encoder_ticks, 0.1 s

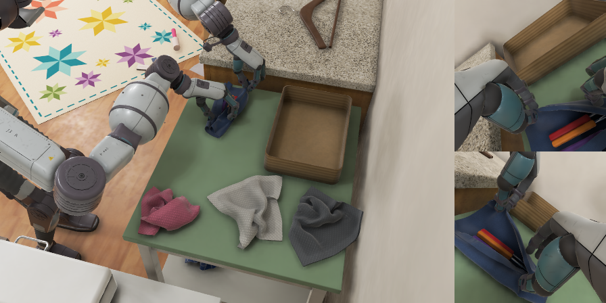R joints 96 18 -86 106 -163 81 -100, 730 166 41, 26 5 -97, 95 17 26, 44, tips 21 26 153, 30 90 155, 6 91 154. L joints 98 59 -75 104 52 -62 48, 796 295 72, 0 0 -100, -100 5 0, 0, tips 23 -51 151, 31 -69 154, 7 -64 152. Torso joints 401. Camera 1004 -855 1079, -16 63 -76, 97 23 -1
3145,2252,1070,3252,188,2969,906,44,21,26,153,30,90,155,6,91,154,3167,2719,1195,3235,2641,1338,2596,0,23,-51,151,31,-69,154,7,-64,152,401

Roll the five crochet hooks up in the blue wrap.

3147,2250,1071,3243,190,2962,903,44,21,26,153,30,90,155,6,91,154,3167,2719,1196,3235,2641,1338,2596,0,25,-74,142,29,-50,146,7,-59,149,401
